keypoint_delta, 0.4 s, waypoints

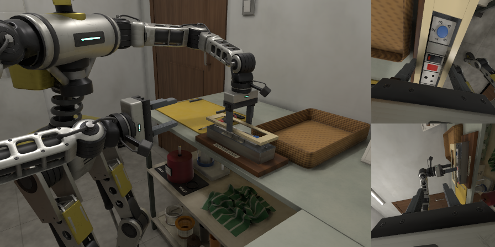R -39 217 608, 74 0 67, 0 100 0, 48. L 176 345 834, 0 100 1, -83 1 -56, 79. Base. Camera 1246, -1 37 93, 100 2 0

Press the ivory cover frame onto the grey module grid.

R500500500501500500501500501 L498509500510499503493499493 B500500500
